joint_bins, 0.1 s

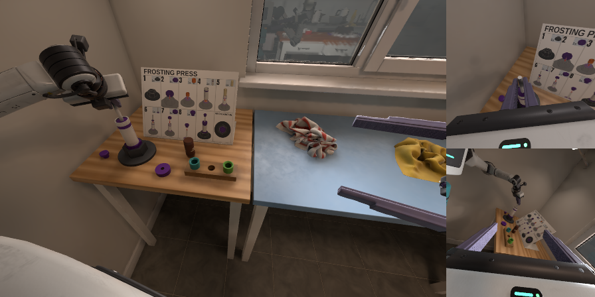R joints 21 39 4 120 -69 74 -64, 417 -119 293, 20 97 -15, 90 -12 43, 128. L joints 62 83 -51 118 -136 89 74, 498 535 231, 55 53 -64, 70 -71 1, 15. Torso joints 385. Base. Camera 148 28 499, 69 25 -68, 34 -94 0

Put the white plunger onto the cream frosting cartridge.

128 128 128 128 128 128 128 255 128 128 128 128 128 128 128 55 128 128 128 128
